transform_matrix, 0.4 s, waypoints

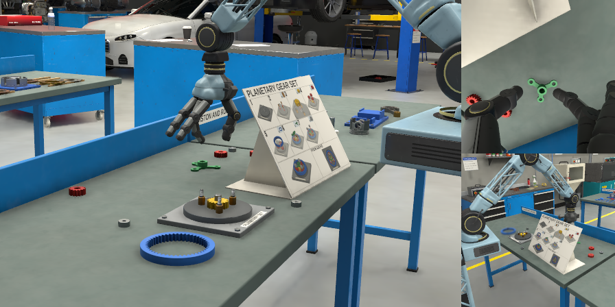R 772 -15 965, -1 0 -100, 39 92 0, 59, tips 0 -42 176, 30 124 157, 0 40 178, -30 124 157. Camera -345 1546 1351, 55 -81 -22, -82 -57 3
matrix: -0.919 0.394 -0.005 0.772 0.394 0.919 -0.003 -0.015 0.004 -0.005 -1.000 0.965; gripper: 0.059; thumb: 0.000 -0.042 0.176; index: 0.030 0.124 0.157; middle: 0.000 0.040 0.178; ring: -0.030 0.124 0.157

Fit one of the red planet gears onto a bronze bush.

matrix: -0.973 0.231 -0.003 0.846 0.231 0.973 -0.008 -0.157 0.001 -0.008 -1.000 0.945; gripper: 0.060; index: 0.030 0.125 0.157; middle: 0.000 0.041 0.178; ring: -0.030 0.125 0.157
